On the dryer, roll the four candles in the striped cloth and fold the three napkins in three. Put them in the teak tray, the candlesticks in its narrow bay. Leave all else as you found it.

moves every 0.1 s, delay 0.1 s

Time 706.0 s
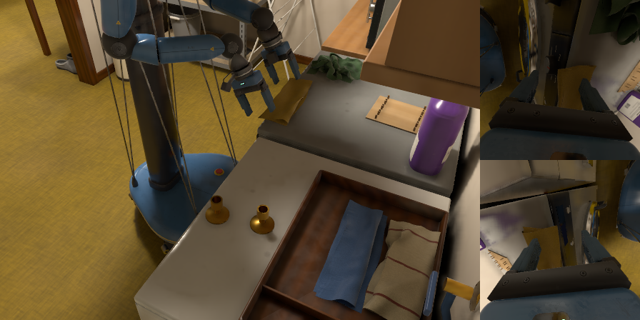C542 R517689517541588479422547541080e414627516 L543689567541588479578453459080e462625635

R500499500497500495500 L499499500497500495500
R500499500496500493500 L498499501496500493500
R501499499495500491500 L498499501495500491492
R502499499495500489492 L499499501495500489500
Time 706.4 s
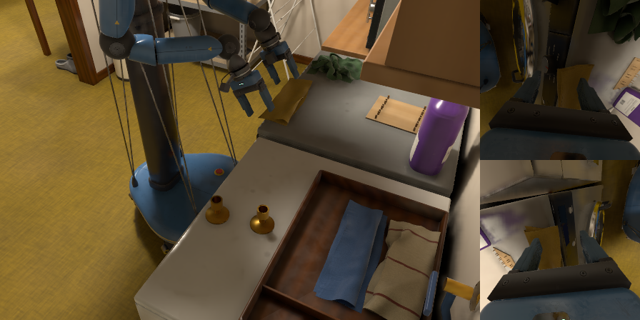C542 R517689517547585475425553539072e412627514 L542689567547585475575447461072e460623637

R502500498495500489500 L500500500495500489492
R504501498495500490492 L502501499495499490500
R505502498496500492500 L504502498496500492494
R506503497497500494494 L506503497496500494500
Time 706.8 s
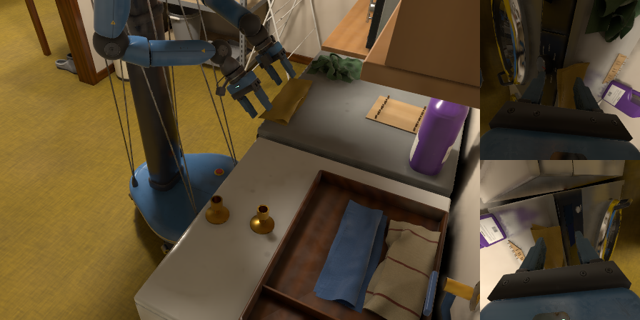C542 R518689516559574469434567534056e409626512 L542689567560574470566433466056e458621643

R506504497497500495500 L506504497497500495500
R505503498498500496500 L505503497498500496500
R503502498499500497500 L504502498499500497500
R502501499
